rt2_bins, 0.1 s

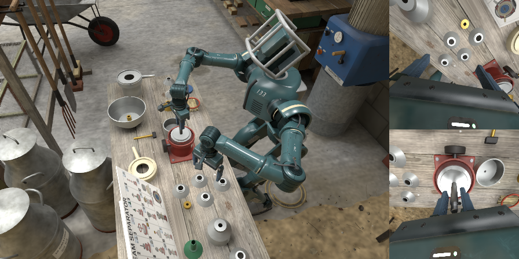R 486 3 913, -1 0 -100, 26 -96 0, 29. L 442 300 933, 2 0 -100, 57 -82 1, 110. Base. Camera 654 885 1854, -18 -65 -74, -97 25 1

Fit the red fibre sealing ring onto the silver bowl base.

0 127 126 143 128 128 128 189 128 128 128 128 128 128 0 128 128 128
